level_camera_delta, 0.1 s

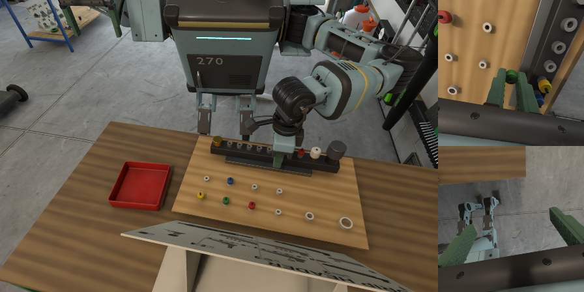R -344 305 714, 0 100 0, -100 0 7, 110. L 156 540 437, 0 100 -1, 21 1 98, 17. Base. Camera 629, -1 74 67, 100 1 0

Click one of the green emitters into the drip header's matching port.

R500500500 L493484543501500500483 B500500500
